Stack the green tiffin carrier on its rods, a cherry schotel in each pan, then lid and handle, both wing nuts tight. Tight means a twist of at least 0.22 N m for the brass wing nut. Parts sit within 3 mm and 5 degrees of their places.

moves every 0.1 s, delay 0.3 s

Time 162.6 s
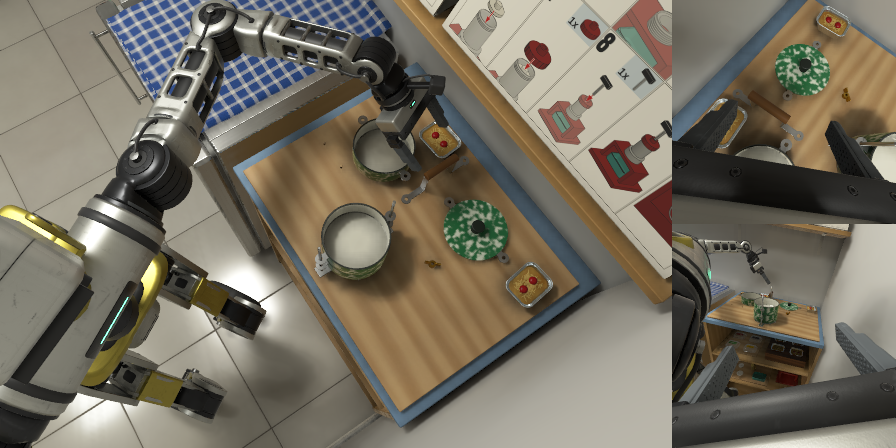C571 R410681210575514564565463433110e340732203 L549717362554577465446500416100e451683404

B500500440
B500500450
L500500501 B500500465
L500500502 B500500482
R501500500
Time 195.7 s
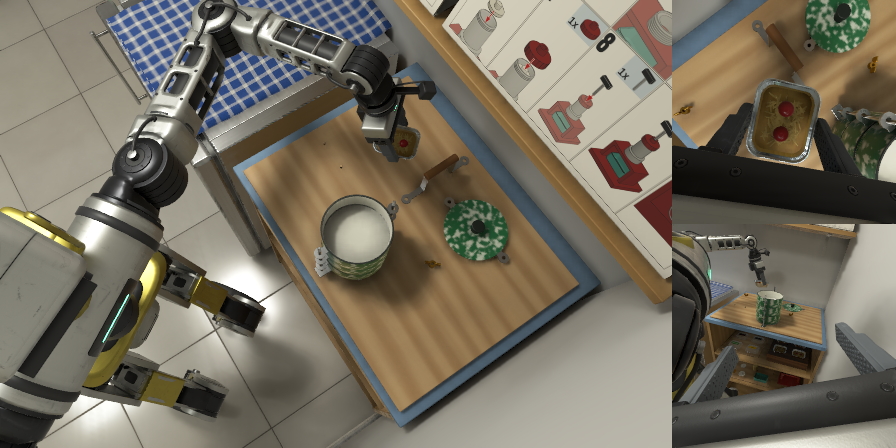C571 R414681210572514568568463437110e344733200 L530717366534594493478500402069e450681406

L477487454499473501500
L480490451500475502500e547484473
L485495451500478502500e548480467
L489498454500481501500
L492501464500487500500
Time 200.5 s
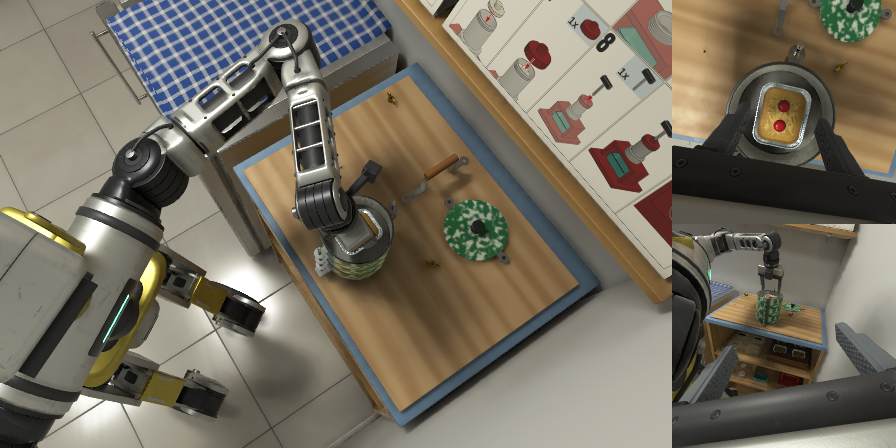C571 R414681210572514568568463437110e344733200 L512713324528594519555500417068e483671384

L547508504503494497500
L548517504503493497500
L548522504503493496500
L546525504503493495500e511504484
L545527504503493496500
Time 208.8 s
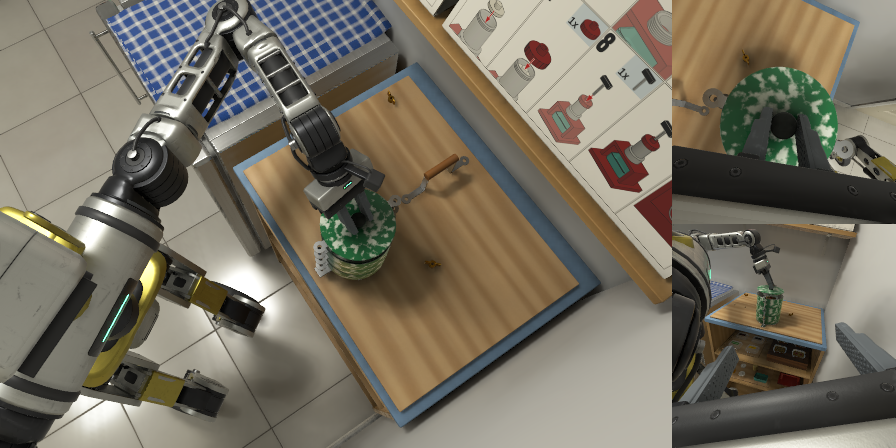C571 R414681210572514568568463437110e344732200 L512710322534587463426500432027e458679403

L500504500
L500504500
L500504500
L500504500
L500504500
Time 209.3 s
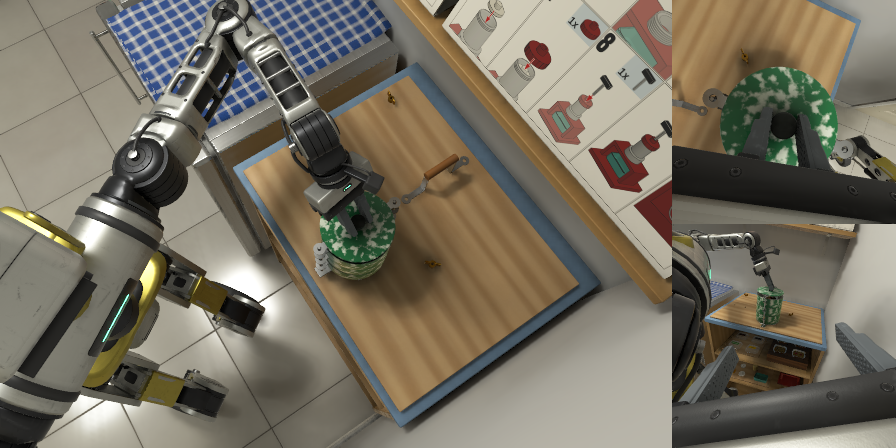C571 R414681210572514568568463437110e344732200 L512712322534587463426500432027e457679403

hold
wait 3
L500500501
L500502501501499499500
L499504501
L499505500500500500500
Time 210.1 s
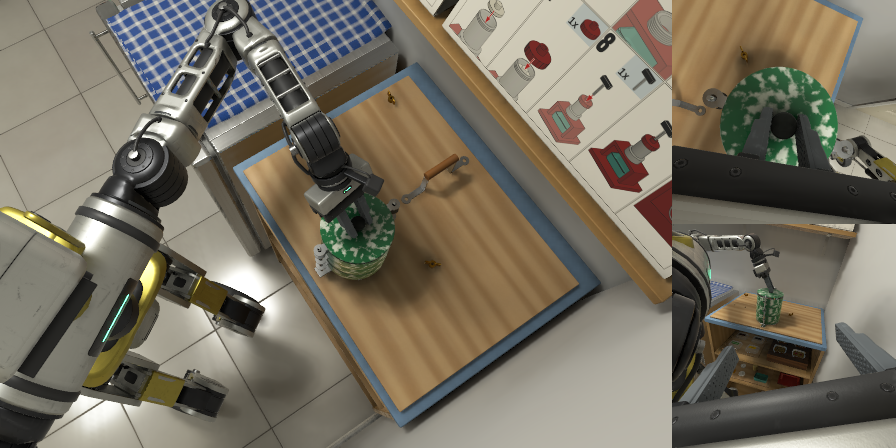C571 R414681210572514568568463437110e344732200 L512714322534587463426500432027e457679403

L500505500
L500504500
hold
L500500500500500500500
hold
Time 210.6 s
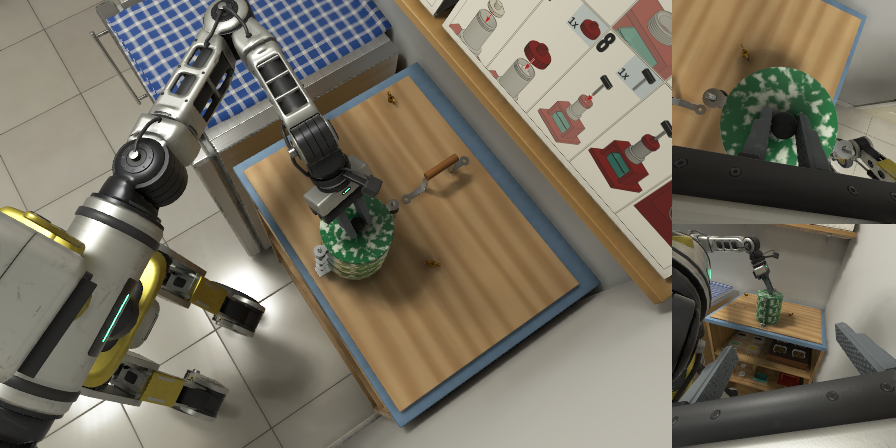C571 R414681210572514568568463437110e344732200 L512716322534587464427501432027e456679403

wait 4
L500500500501500500515
hold
hold
L499496500
L499489501
L498482502
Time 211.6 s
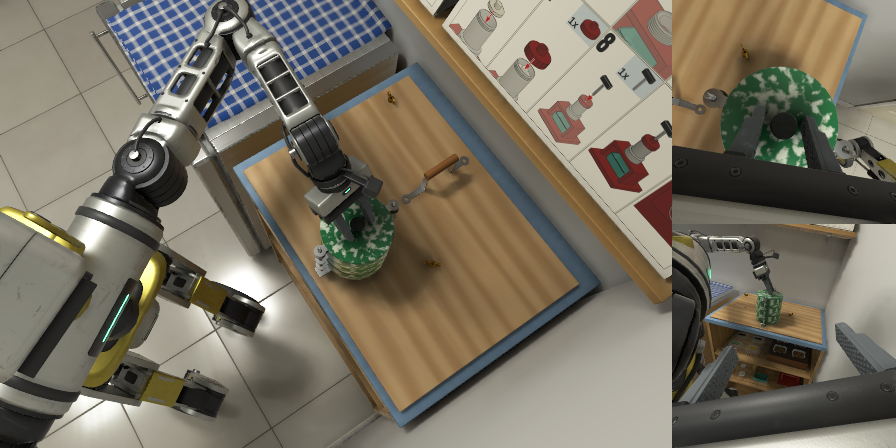C571 R414681210572514568568463437110e344732200 L512716322534587464427501432042e457679403

L497477503
L497477503
L497481502
L499489501
L500496501
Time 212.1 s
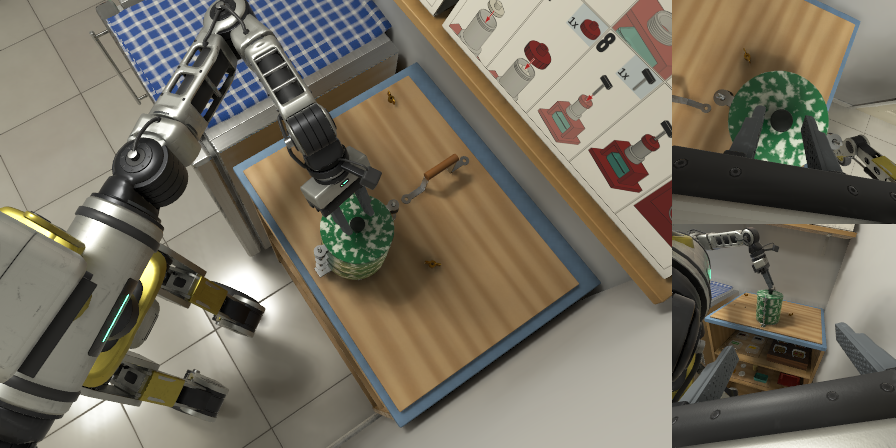C571 R414681210572514568568463437110e344732200 L511708323534587464427501432042e457679403

hold
hold
L504497507499500499540
L510495515499501499540
L517500525498502498540
L522507531496502497519
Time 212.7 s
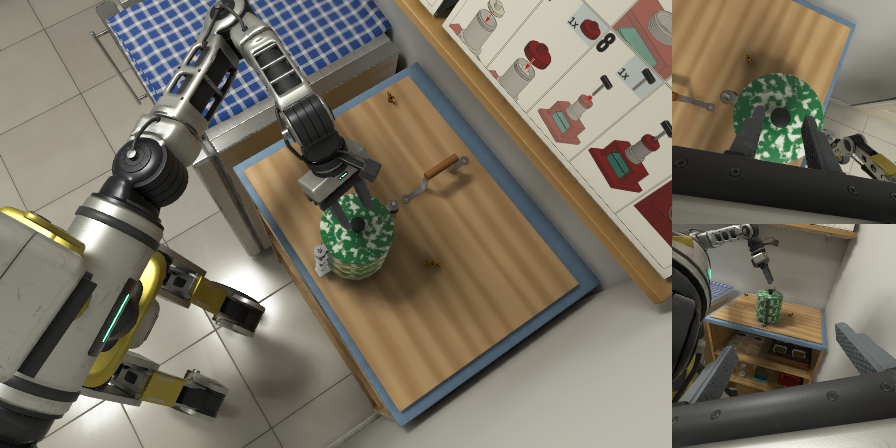C571 R414681210572514568568463437110e344732200 L511704324534587464427501432042e457678403

L526513535495502496500
L528515536494503496500
L529517537494503495500e484506503
L528518537494503494500
L528519536493504494500
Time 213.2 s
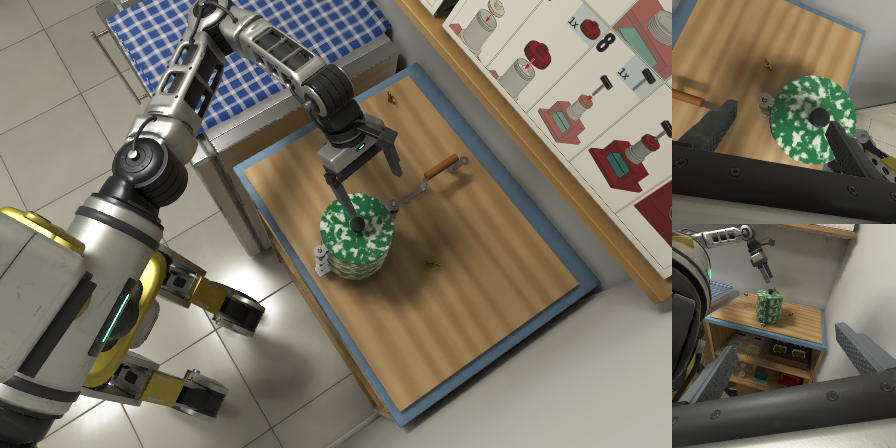C571 R413681210572514568568463437110e344732200 L520705337537583458425500434100e448680406

L528519536493504494500
L529520536494503494500
L528520535495503495500
L526519533496503496500
L523516530496502496500
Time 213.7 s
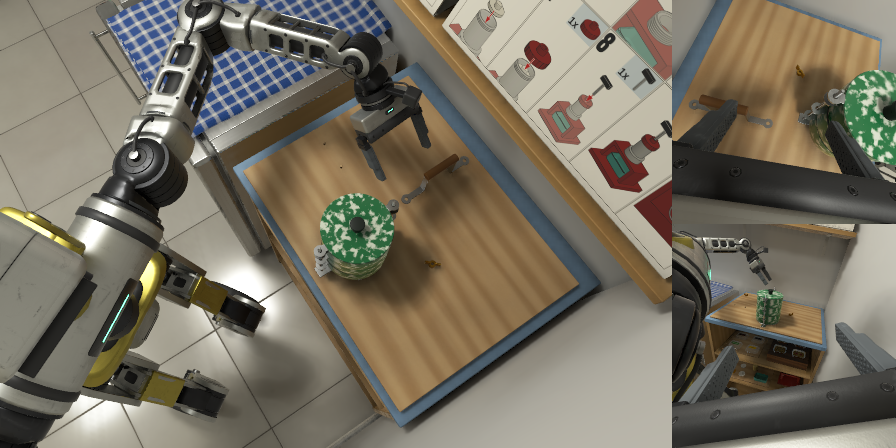C571 R414681210572514568568463437110e344733200 L535715357541573446420499440100e444682407

L518513524497501497500
L512509517499501498500
L506505508
L502502502
hold
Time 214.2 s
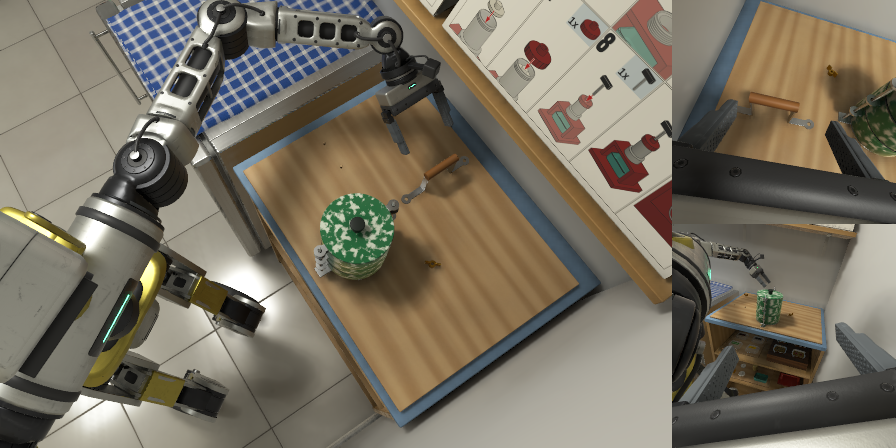C571 R414681210572514568568463437110e344733200 L549725374543565437418500443100e454681404

hold
L504506495
L508513489
L511521482499500500500
L513524480
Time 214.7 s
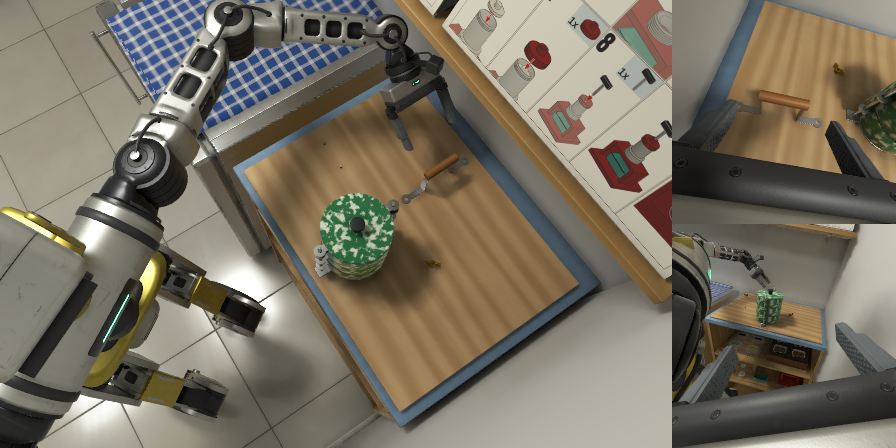C571 R414681210572514568568463437110e344733200 L550725375543565437417501444100e455681404

L512523482
L510519485
L508515488
L506512491
L504507495
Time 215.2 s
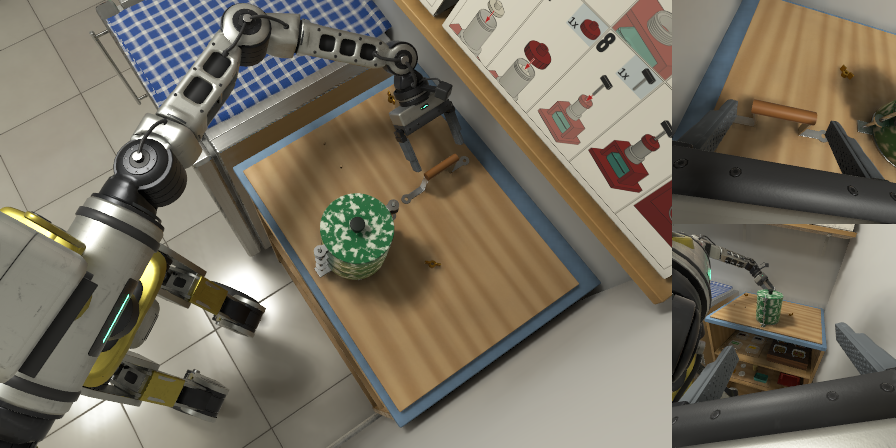C571 R414681210572514568568463437110e344733200 L556736367543565437417500444100e462681401

hold
hold
hold
L500499500500500500460
L500499500500500500460
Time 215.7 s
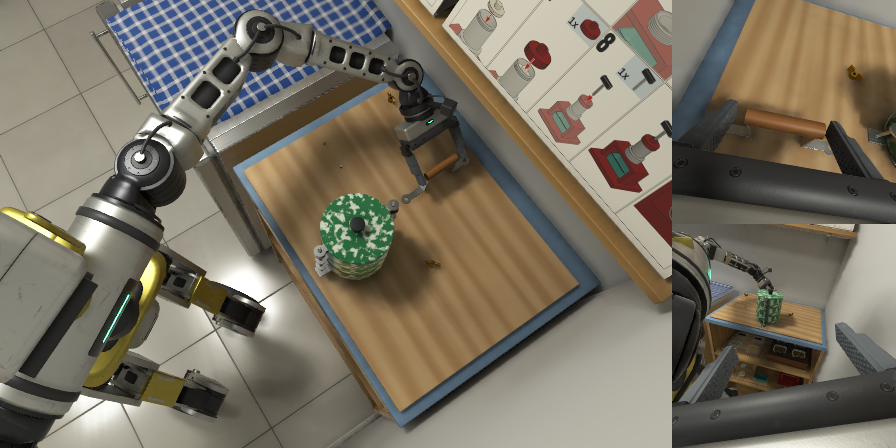C571 R414681210572514568568463437110e344733200 L558741363543564437417500444100e466682398

L500500500500500500460
L500500500500500500490
L500495500500500500490
L499485500500500500490
L497472500
L494460501
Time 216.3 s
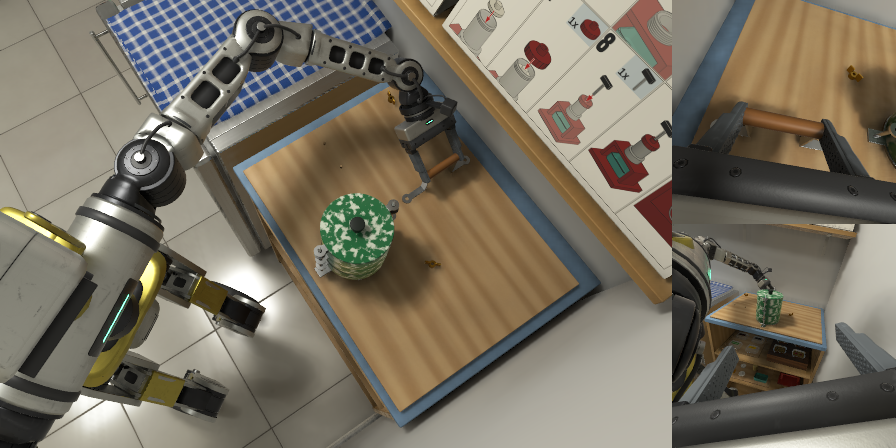C571 R414681210572514568568463437110e344733200 L558741363543564437417500444079e466682398

L489452501
L482450501
L476452499500501500500
Re500500501 L471454496e476507509
L466459490
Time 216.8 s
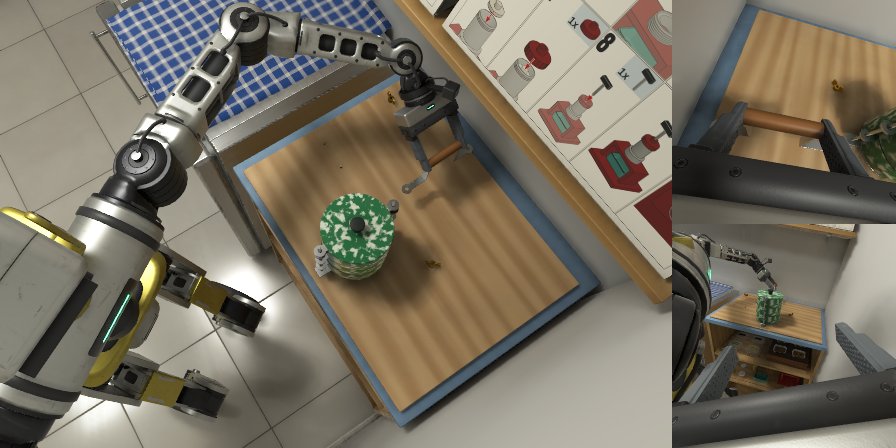C571 R414681210572514568568463437110e344733200 L556725363543565437418500443079e460680402

L463464483499501500500
L464471474
L469476464500502500500
L477482456
L486488453
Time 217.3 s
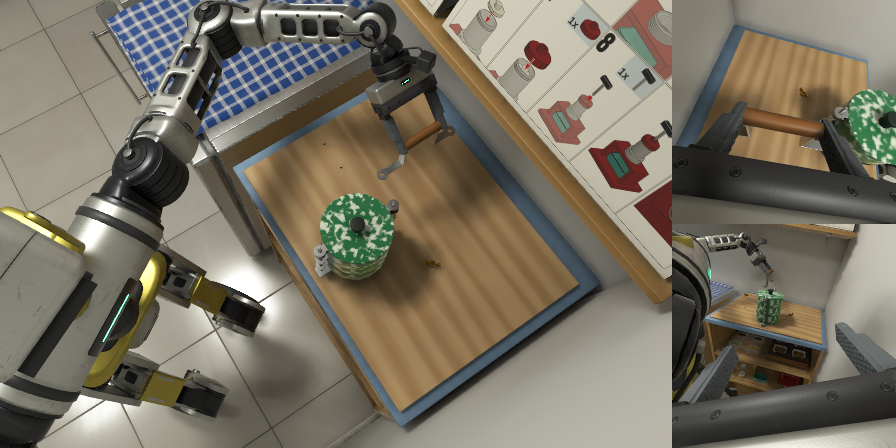C571 R414681211572514568568463437110e344732200 L540701360543565437417501444079e447684407

L494493458
L499496468499501500500
L501497480
hold
hold
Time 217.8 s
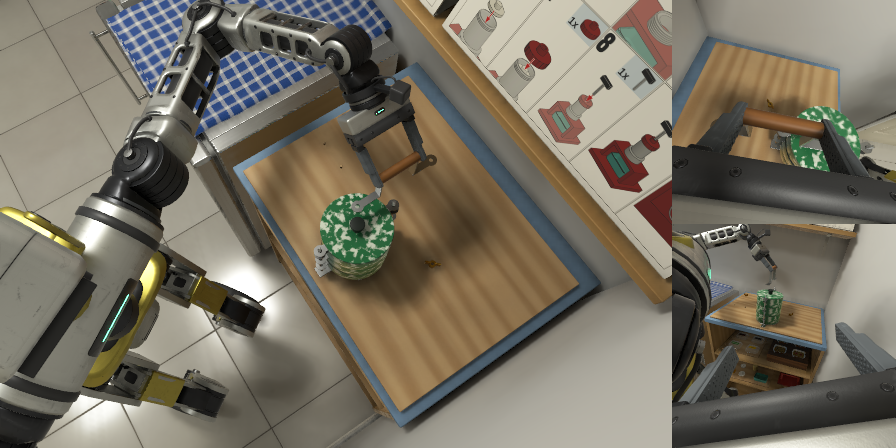C571 R414681210572514568568463437110e344733200 L529693338542565437417501445079e447682407

hold
L496493503
L491487507
L480492514e484510503
L472503520
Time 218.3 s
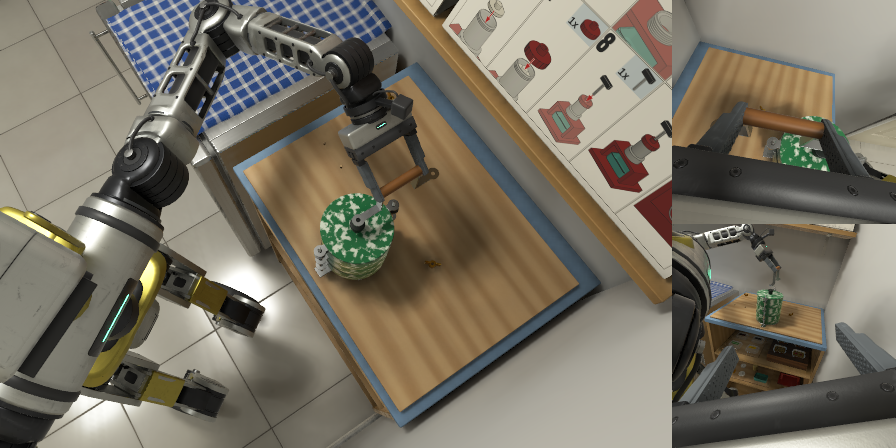C571 R414681210572514568568463437110e344733200 L529692333542564436416501446079e449682406

L474508518
L482508513
L491505506500500501500
L497502502
hold
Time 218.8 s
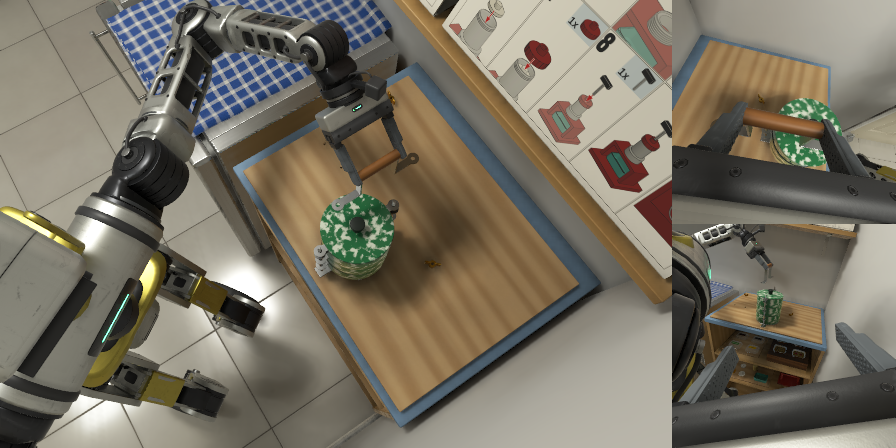C571 R413681211572514568568463437110e344732200 L519691341542564436416501445079e439687408

hold
L499501493
L497502485
L494504475
L493504469
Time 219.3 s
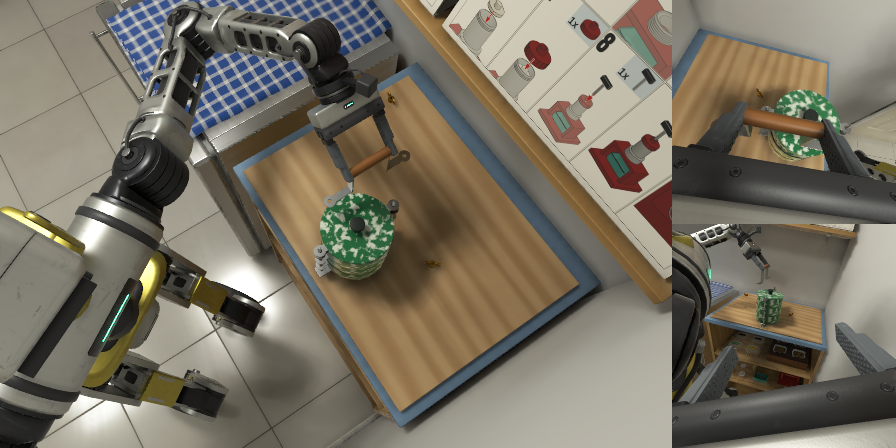C571 R414681210572514568568463437110e344732200 L517692342542564436416500445079e436688408

L493504466499501499500
L493505468
L495508478
L497510489e503501499
L499507496e500502500
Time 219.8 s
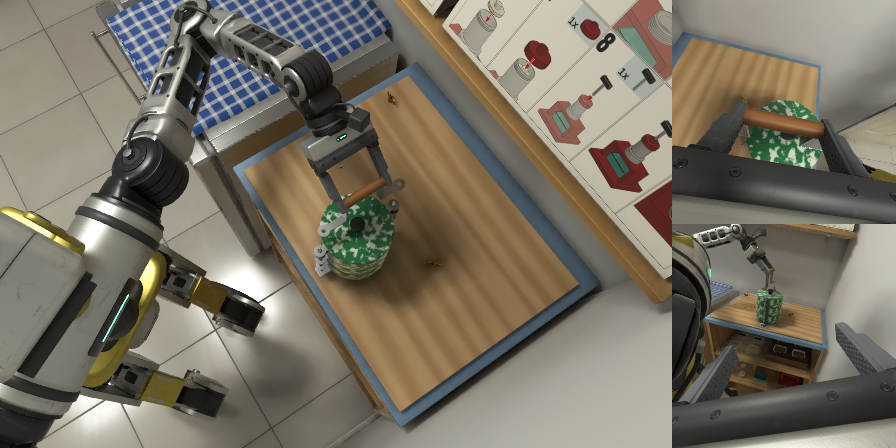C571 R414681210572514568568463437110e344732200 L513695325542564435416500446079e441684408

Le500502500
hold
hold
L500500500
L499501499
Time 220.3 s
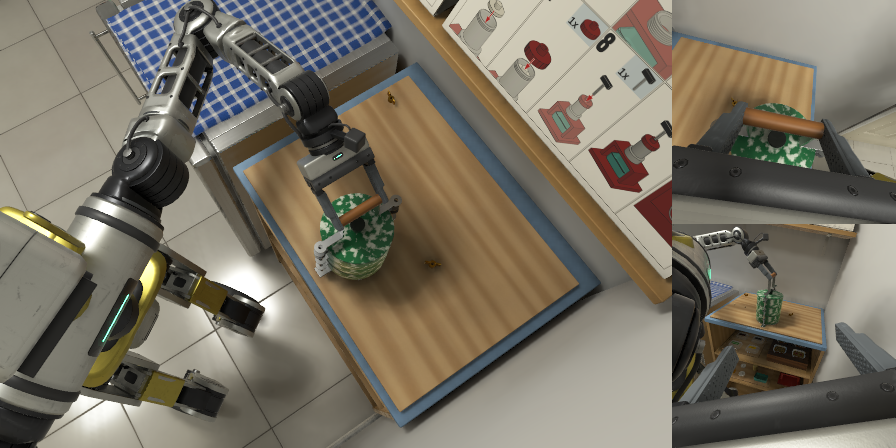C571 R414681210572514568568463437110e344732200 L513697322542563435416500446079e442685408

L498501498501500501500
L498502499
L499504500
L500505500
L500505500
L500505500
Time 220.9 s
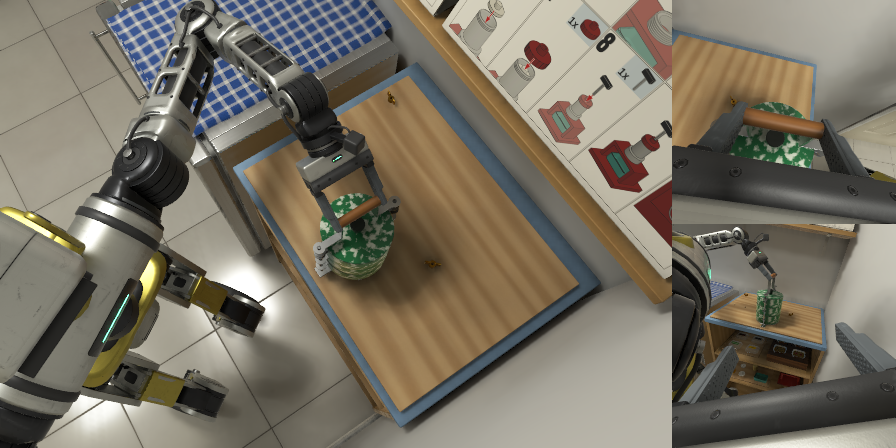C571 R414681210572514568568463437110e344732200 L512698322541564436416500446079e442685407

L500505500
L500505500
L500504500
L500504500
L500504500
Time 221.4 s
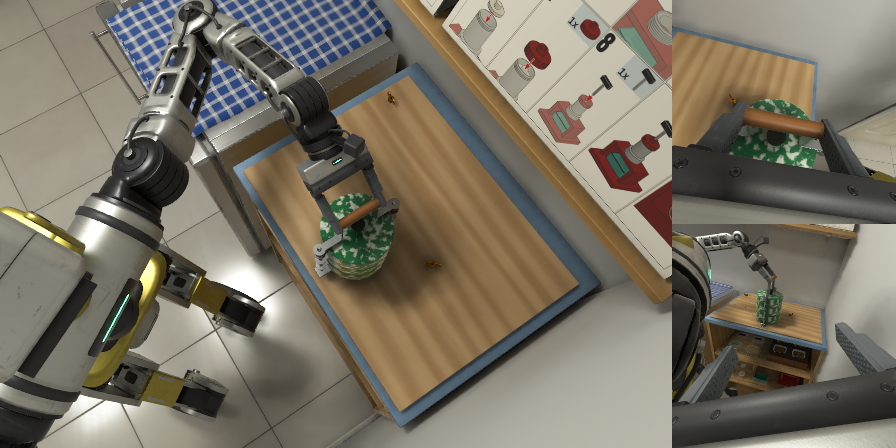C571 R414681210572514568568463437110e344732200 L512701322541564436416500446079e441685408

L500503500
hold
hold
L500502500500500500517
hold
L500501500
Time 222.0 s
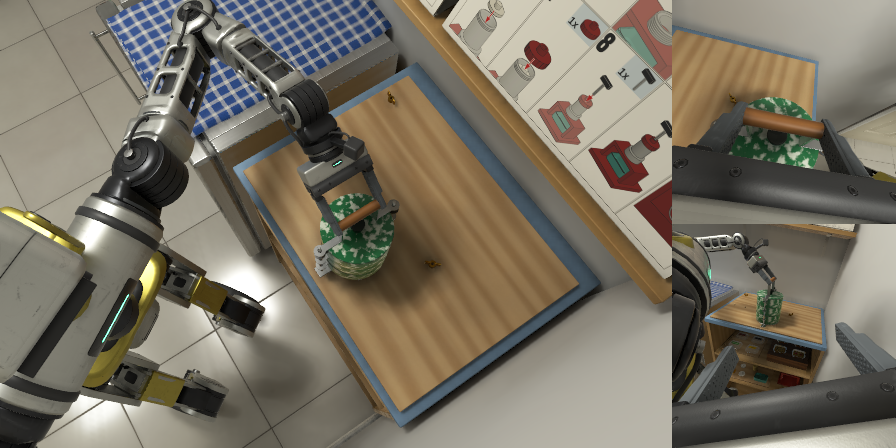C571 R413681210572514568568463437110e344732200 L512703322541564436416500446079e441685408

hold
L499496502
L497491504
L496485507
L494479509
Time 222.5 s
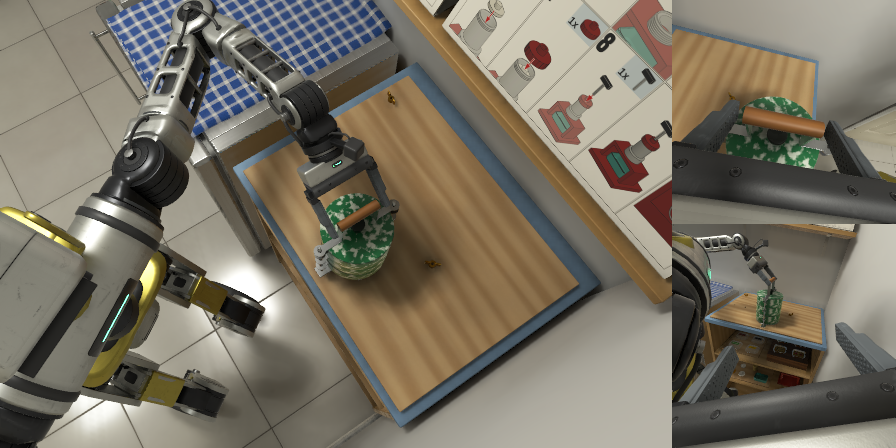C571 R414681210572514568568463437110e344733200 L512703322541564435416500446096e440685408

L494479509
L495483507
L497489505
hold
hold
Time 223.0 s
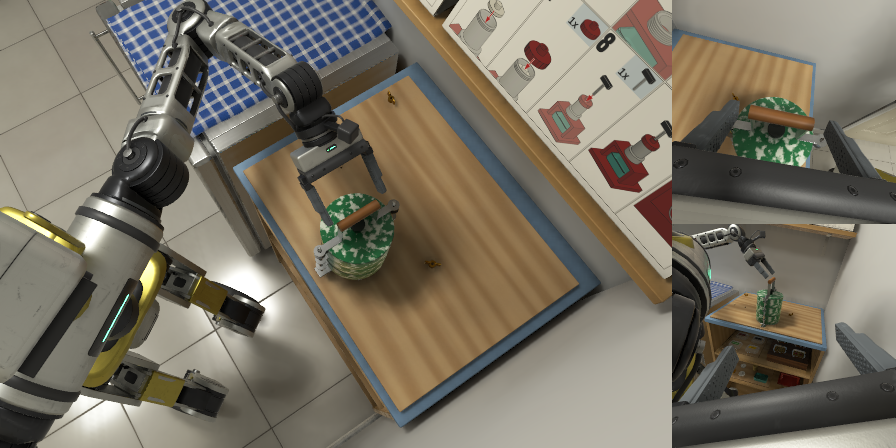C571 R414681210572514568568463437110e344732200 L510695326542564436416500446096e438686408

hold
hold
L507495494500501500460
L516492488500503500460
L529497481500505500466
L538506479500507500500
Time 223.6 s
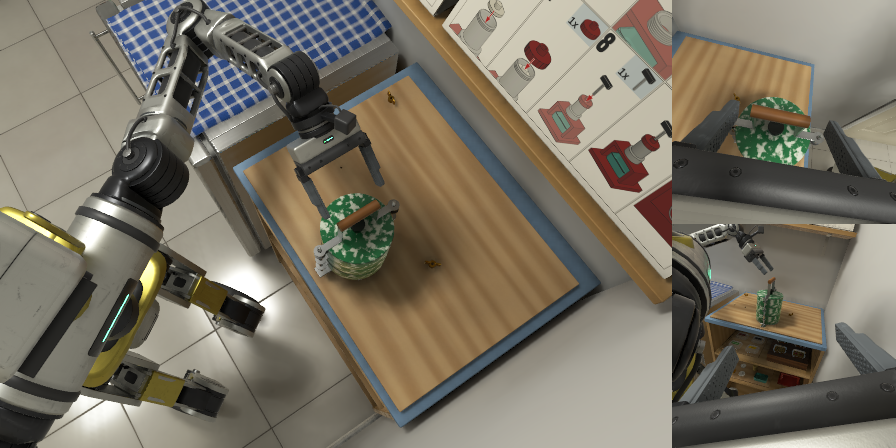C571 R414681210572514568568463437110e344732200 L509692327541564436416500446096e438686408

L545514484500509500500
L547521492500510500500
L545528501500511500500
L542533509500512499500
L536537516500513499500
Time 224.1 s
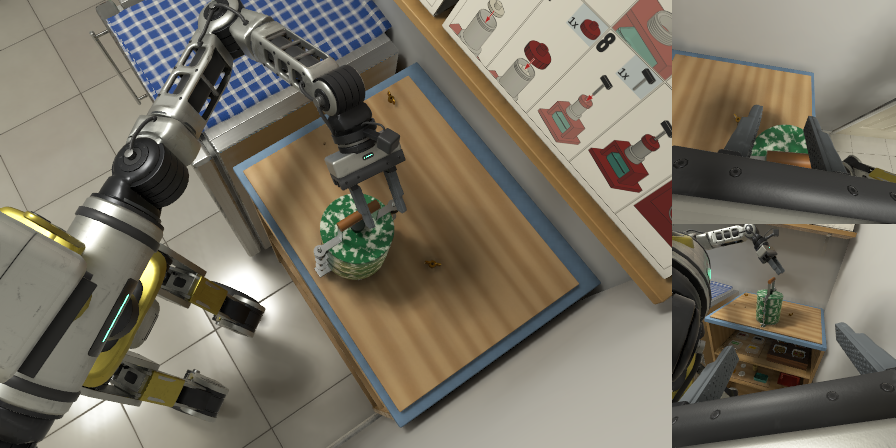C571 R414681210572514568568463437110e344732200 L525693318534564431411500455048e456679404

L530541519500513499500e522500485
L523545520500512499500e520502485
L517548518501511499500e519506486
L511550515501509500500e518509486
L507547510500507500500
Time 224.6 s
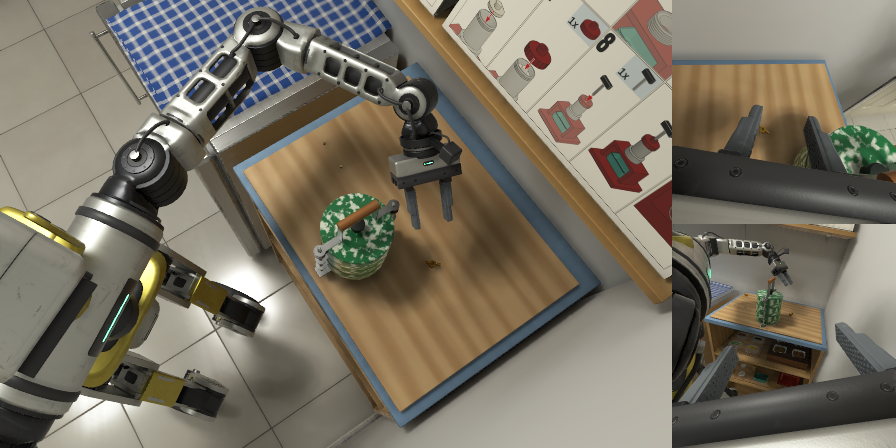C571 R414681210572514568568463437110e344732200 L545711323517564425403499477048e471678396

L503537506500505499500
L501526503500504499500
L500513501
hold
L500500500
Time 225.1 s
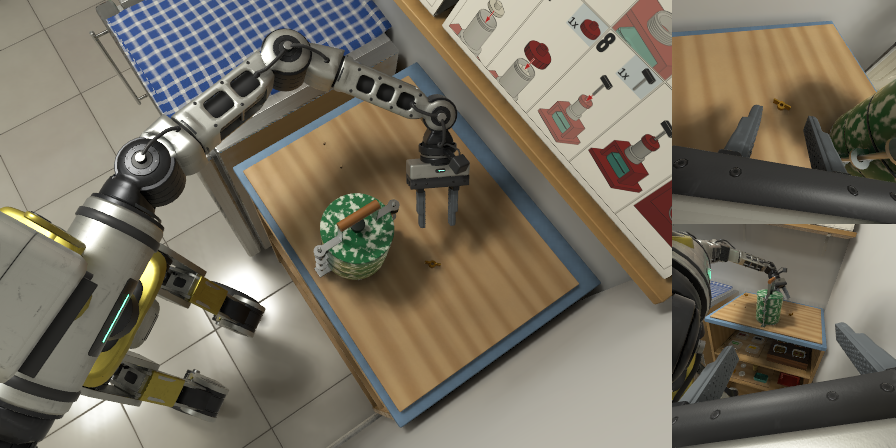C571 R414681210572514568568463437110e344732200 L551735330506564424400500493048e480683388

hold
L500501499
L500506493
L501513487500499501500
L502520480
L501524476500498500500
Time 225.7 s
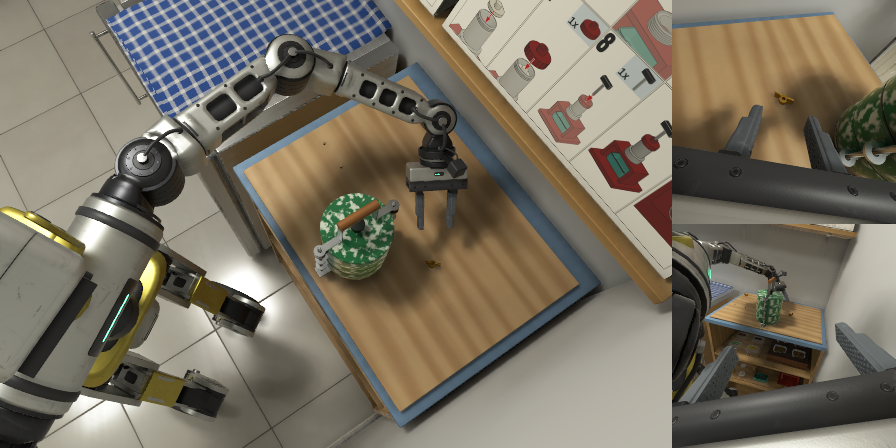C571 R414681210572514568568463437110e344732200 L551739330505564424400501494048e481684387

L501523477
L501519481
L502515486
L501512490
L500506494
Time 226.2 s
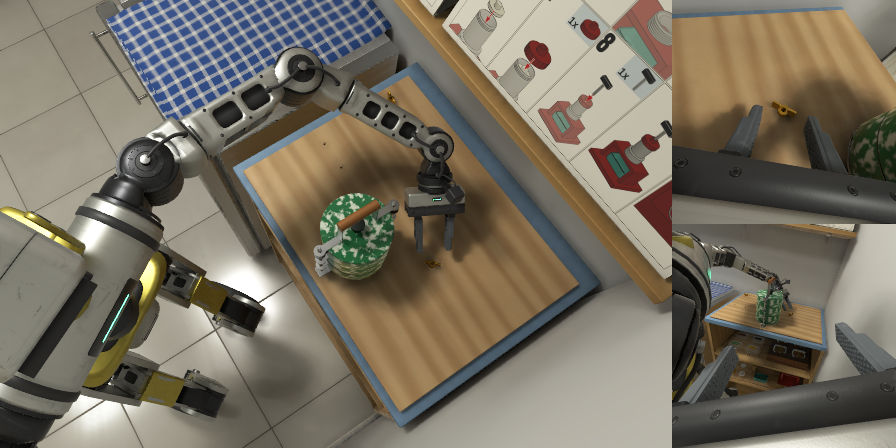C571 R414681210572514568568463437110e344732200 L552749320506564424400500492048e484688383

hold
L500500500
hold
L500500500500500500460
L500500499500500500460
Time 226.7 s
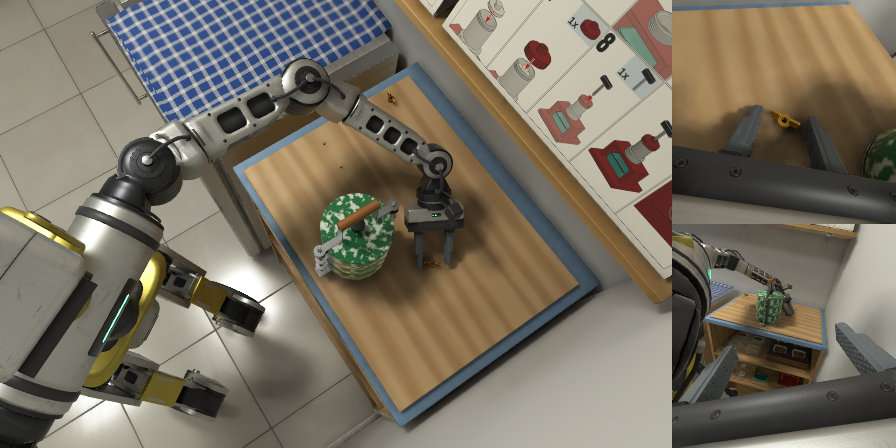C571 R414681210572514568568463437110e344732200 L552754315506564424400500492048e486690380

L500500500500500500460
L500500500500500500482
hold
hold
L500499501
L502494506
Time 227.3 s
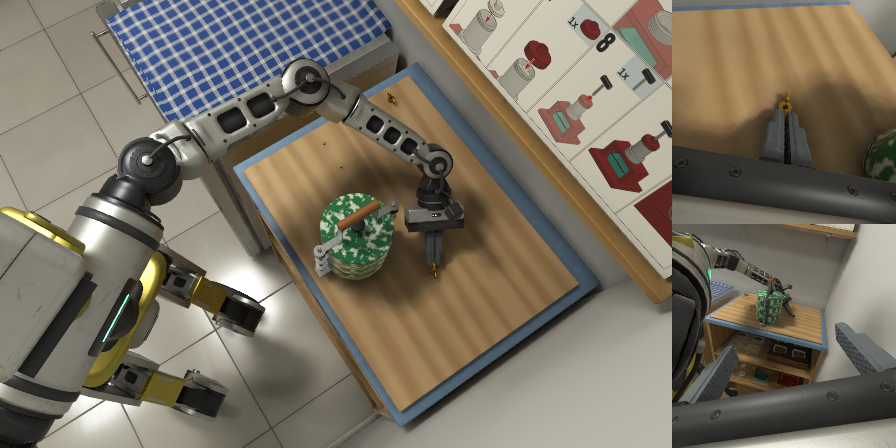C571 R414681210572514568568463437110e344732200 L552754315506564424400500492002e486690380

L505487512
L508481522500498500500
L510478531500496500500
L511474538500494500500
L509472540500492500500
L505470539500490500500
